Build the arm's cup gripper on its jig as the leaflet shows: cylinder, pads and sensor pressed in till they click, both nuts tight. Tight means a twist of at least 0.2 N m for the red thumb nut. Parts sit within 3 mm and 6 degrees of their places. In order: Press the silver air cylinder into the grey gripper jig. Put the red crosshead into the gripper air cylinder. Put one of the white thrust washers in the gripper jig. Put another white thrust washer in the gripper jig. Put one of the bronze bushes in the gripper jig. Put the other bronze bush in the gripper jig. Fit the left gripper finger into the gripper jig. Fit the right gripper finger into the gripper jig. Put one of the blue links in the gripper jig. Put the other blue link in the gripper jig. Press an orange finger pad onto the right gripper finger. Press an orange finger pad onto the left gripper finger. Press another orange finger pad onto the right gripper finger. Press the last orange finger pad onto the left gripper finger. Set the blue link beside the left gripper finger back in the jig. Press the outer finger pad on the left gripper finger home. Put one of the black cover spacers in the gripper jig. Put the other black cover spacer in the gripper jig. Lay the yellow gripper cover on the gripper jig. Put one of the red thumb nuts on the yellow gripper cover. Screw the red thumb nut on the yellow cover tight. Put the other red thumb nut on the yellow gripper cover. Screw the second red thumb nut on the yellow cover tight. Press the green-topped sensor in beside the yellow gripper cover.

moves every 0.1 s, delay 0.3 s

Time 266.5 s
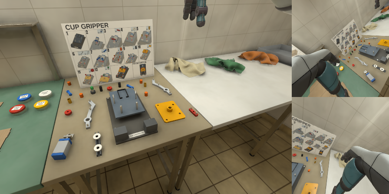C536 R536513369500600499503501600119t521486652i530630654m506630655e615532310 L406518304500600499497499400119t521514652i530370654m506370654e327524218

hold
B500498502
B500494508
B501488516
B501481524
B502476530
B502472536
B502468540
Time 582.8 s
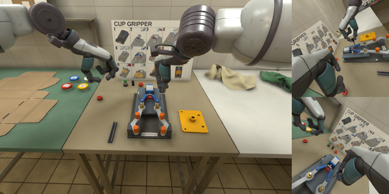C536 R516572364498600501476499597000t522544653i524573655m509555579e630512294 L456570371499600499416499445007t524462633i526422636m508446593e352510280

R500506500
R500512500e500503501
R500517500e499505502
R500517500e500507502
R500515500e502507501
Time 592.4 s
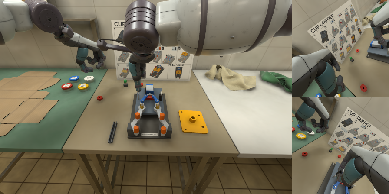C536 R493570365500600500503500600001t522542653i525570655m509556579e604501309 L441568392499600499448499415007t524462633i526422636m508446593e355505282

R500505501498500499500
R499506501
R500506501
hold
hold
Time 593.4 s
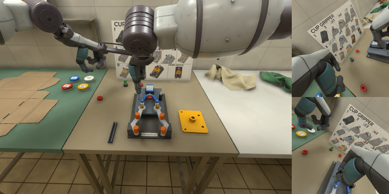C536 R493573365501600498503502600001t522542653i525570655m509556579e603503310 L441568392499600500448499415007t524462633i526422636m508446593e355505282

R500515500e498504502
R500511499
R500506499
R500502500
hold
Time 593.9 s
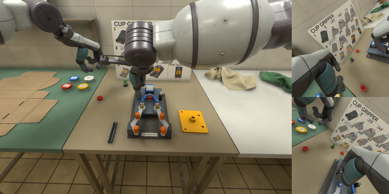C536 R493581365501600498503502600001t522542653i525570655m509556579e602506311 L441568392499600499448499415007t524462633i526422636m508446593e355505282

Rt502509497i500492498
Rt502507498i501494498
Rt501502499i501498499
Rt500499500i501500499
hold
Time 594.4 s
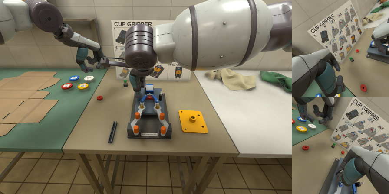C536 R493582365501600498503502600001t522542653i524571655m509556579e603507312 L441568392499600500448499415007t524462633i526422636m508446593e355505282

Rt500499500i500501500
Rt500499500
Rt499497500i499503500
Rt500496500i499504500
hold
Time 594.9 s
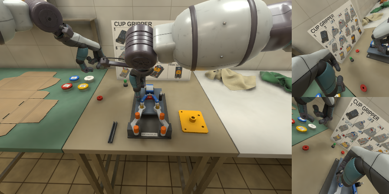C536 R493582365501600498503502600003t522540653i525572655m509556579e602507312 L441568392499600499448499415007t524462633i526422636m508446593e355505282

Rt500497500i500501500
hold
hold
Rt500497501
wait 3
R500492500
R500483500t500496501
R500472499t500499500i500502500m500500502e501486495
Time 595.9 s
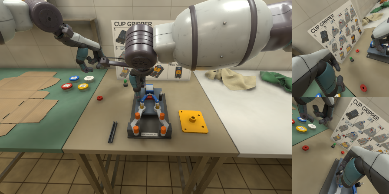C536 R493582365501600498503502600008t522537653i524576655m509556579e602507312 L441568392499600499448499415007t524462633i526422636m508446593e355505282

R500467499t500502500i499502500m500499506e500483494
R500469500t500503499m500497507e500484494
R500479501t500503500i499501500m500499508e500489496
R500490501m500501505
Rm500501505
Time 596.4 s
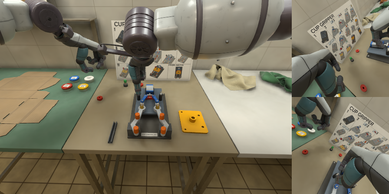C536 R493572365501600498503502600011t522535653i524577655m509555581e603502310 L441568392499600500448499415007t524462633i526422636m508446593e355505282

hold
Rm500500503
hold
Rt499494501i500508502m500500506
Rt499479503i501521503m499505526
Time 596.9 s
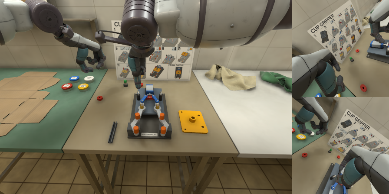C536 R493566365501600498503502600008t522538653i523578655m509554591e603499309 L441568392499600499448499415007t524462633i526422636m508446593e355505282

Rt499462501i504532502m497531551
Rt501460498i507536499m499566553
Rt501470496i507529496m500561532
Rt501484496i507517496m503538509
Rm502519500
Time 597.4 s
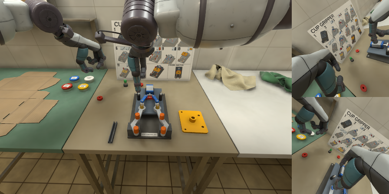C536 R493566365501600498503502600059t521509656i526606658m506571636e603499309 L441568392499600500448499415007t524462633i526422636m508446593e355505282

Rm502510499
Ri500501500
hold
hold
R505499498500496500500t500510502i500493501m500496500
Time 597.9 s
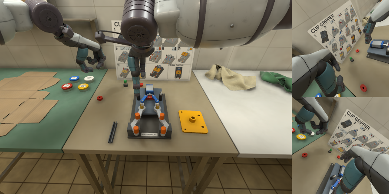C536 R493566365501600498503502600119t522487652i534629653m509629655e603499309 L441568392499600500448499415007t524462633i526422636m508446593e355505282

R511499496500491500500t500513502i500489501m500493500
R517500494500487500500t500515501i500488500m500490500
R520500493500485500500t499512500i500490500m500490500
R520500492500484501500t499511500i500490500m500490500
R520500492500483501500t500511500i500490500m500490500e534509480
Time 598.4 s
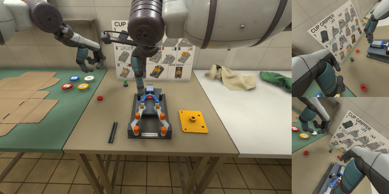C536 R496566364502600498494502600105t522497653i533620655m509624654e607500307 L441568392499600499448499415007t524462633i526422636m508446593e355505282

R521500492500483501500t500511500i500490500m500489500
R521499492500484500500t500511500i500490500m500489500
R521500492500484500500t500510500i500489500m500489500
R521500493500483501500t500508500i500489500m500489500
R521500492499483501500t500508500i500489500m500489500
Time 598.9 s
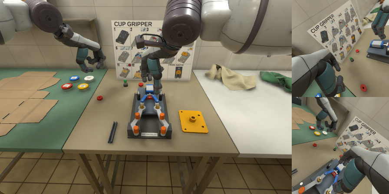C536 R507566360502600499464501593070t521515653i533604655m509607654e623505298 L441568392499600500448499415007t524462633i526422636m508446593e355505282

R521501492499484500500t500507500i500495500m500489500e522510481
R521501492499484500500t500502500i500495500m500495500e519509482
R520500492499483501500t500502500m500495500e519511482
R521500492499483501500t500502500m500498500e518513483
R521500493500484500500t501511498i500494499m500494499e516511484
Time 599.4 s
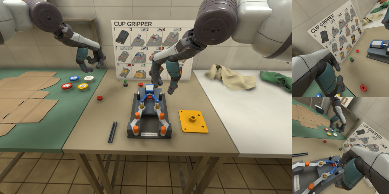C536 R518566355502600500437501578041t521528653i533589655m509590654e637511287 L441568392499600499448499415007t524462633i526422636m508446593e355505282

R521500493499484500500t500501500i500499500m500499500
R520500492499483500500i500501500
R520500493499483500500
R521501492499483500500
R521500492499484500500
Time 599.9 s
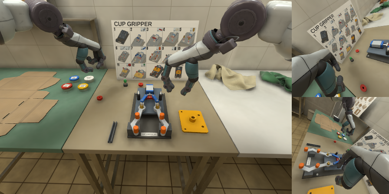C536 R529566351501600500416501554031t522533653i533584654m509585654e646517278 L441568392499600500448499415007t524462633i526422636m508446593e355505282

R521501492499484500500e506508492
R520508493499484500500e506508493
R518516494498485500500e504511496
R513525496498489499500e503513498
R508529498499494499500e502512499
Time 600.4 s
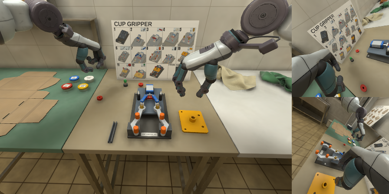C536 R540566347500600501403500526036t521530653i533586654m509586654e652524272 L441568392499600500448499415007t524462633i526422636m508446593e355505282

R504527499500497499500e502508498
R501520499
R499510499500500500500
hold
R500500501
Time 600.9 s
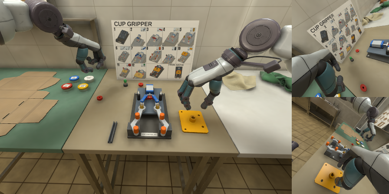C537 R545580345500600499401500511036t521530653i533586654m509586654e654531270 L441568392499600500448499415007t524462633i526422636m508446593e355506282

hold
hold
hold
R500506497
R499513494
R499518493
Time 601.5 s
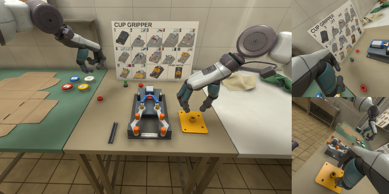C536 R545582345500600499401500511036t521530653i533586654m509586654e654532271 L441569392499600499448499415007t524462633i526422636m508446593e355505282

R499519494500499500500
R500517496
R500513498
R500508499
hold
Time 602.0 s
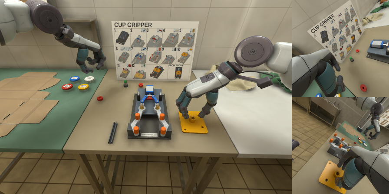C536 R544589342501600499401501511036t521530653i533586654m509586654e654534269 L441569392499600500448499415007t524462633i526422636m508446593e355505282

hold
Rt500504500i500497500m500497500
Rt500505500i500496500m500495500
Rt500506500i500496500m500495500
Rt500505500i500495500m500495500
Rt500505500i500495500m500495500
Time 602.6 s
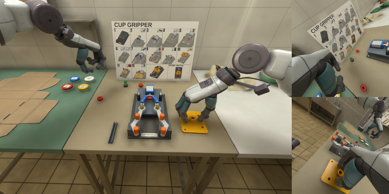C536 R545592342501600499401501510035t521530653i533585654m509586654e655536269 L441569392499600500448499415007t524462633i526422636m508446593e355505282

Rt500505500i500495500m500495500
Rt500505500i500495500m500495500
Rt500500499i500495500m500495500
Ri500495500m500499500
Rt500507498i500498499m500497498
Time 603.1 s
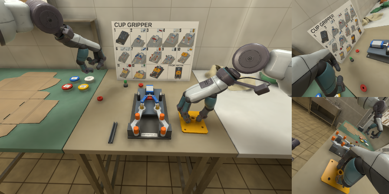C536 R545592342501600499401501510020t521537654i533578655m509577654e655536269 L441569392499600500448499415007t524462633i526422636m508446593e355505282

Rt502519496i499495498m499493497
Rt503529491i498490496m499489495
Rt503531489i498487495m499486494
hold
hold
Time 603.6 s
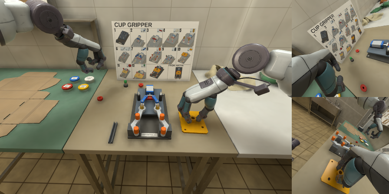C536 R545592342501600499401501510015t521539653i534574654m509575654e655536269 L441569392499600499448499415007t524462633i526422636m508446593e355505282

R500497500
R500493500e501494499
R500489500
R500487499t502526491i497489496m499487494
R500482500t502523493i497490497m499488495
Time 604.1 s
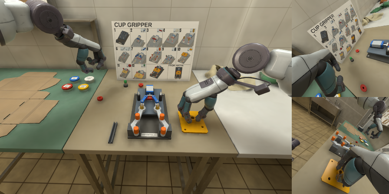C536 R545592342501600499401501510013t522541653i534573654m509575655e655536269 L441569392499600499448499415007t524462633i526422636m508446593e355505282

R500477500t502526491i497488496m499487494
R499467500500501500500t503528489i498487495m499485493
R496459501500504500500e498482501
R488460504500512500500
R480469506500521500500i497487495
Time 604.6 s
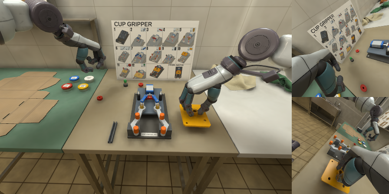C536 R545581341500600499401501511013t522541653i533574655m509575655e655532269 L441568392499600499448499415007t524462633i526422636m508446593e355505282

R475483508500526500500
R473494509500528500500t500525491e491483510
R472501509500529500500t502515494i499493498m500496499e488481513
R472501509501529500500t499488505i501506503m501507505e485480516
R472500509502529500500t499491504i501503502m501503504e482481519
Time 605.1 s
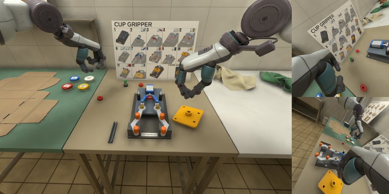C536 R536566345501600499409501542000t523555649i532567652m508564650e652523271 L441568392499600499448499415007t524462633i526422636m508446593e355505282

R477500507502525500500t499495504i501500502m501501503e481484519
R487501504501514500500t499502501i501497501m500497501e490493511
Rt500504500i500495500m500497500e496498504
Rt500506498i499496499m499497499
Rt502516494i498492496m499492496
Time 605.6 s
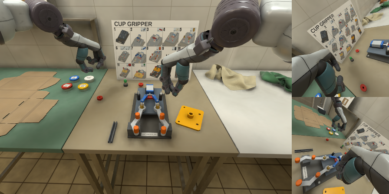C536 R522566349501600499440502580000t522548653i534570655m509567654e644513280 L441568392499600499448499415007t524462633i526422636m508446593e355505282

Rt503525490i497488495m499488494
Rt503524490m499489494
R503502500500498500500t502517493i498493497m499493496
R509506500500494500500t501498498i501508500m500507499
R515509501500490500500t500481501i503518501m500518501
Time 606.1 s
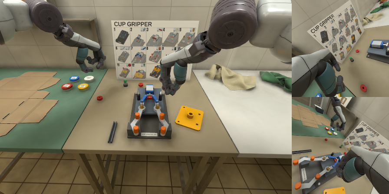C536 R522566349501600499441501581000t522554652i533565654m510563654e643512281 L441568392499600500448499415007t524462633i526422636m508446593e355505282

R519512501500487500500t500478502i501516501m500523502
R519513501500486501500t499478502i500514501m499516502
R520514501500486501500
R520513501500486500500t500495500
R520514500500486500500e509512489
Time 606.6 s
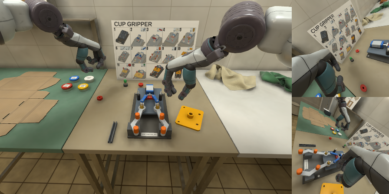C536 R529570349501600499429501570025t522537653i535581655m509584655e647517277 L441568392499600500448499415007t524462633i526422636m508446593e355505282

R520514501499486500500m501500499e508511491
R520514501499485500500t500501500e507511492
R518512501500487500500e505511494
R514509501500490500500e504507495
R508505500499494500500
